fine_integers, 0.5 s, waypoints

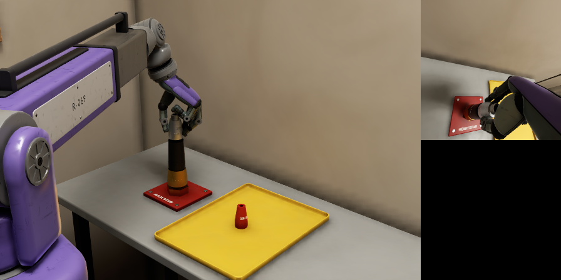R 606 388 976, -20 11 -97, 87 -43 -23, 27, tips 14 24 122, 24 65 123, 6 66 123, -8 28 65, -17 31 56. Base. Camera -109 -681 1483, 56 73 -39, 79 -61 -1
60583,38791,97566,-24909,-15437,1684,2685,1440,2397,12205,2389,6524,12323,596,6641,12281,-802,2848,6486,-1659,3073,5633,0,0,0

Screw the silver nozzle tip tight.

60308,38675,97535,-29079,442,-23,1173,1729,4232,11686,2180,5319,12068,580,5743,11951,-820,2861,6293,-1586,3078,5800,8,5,4
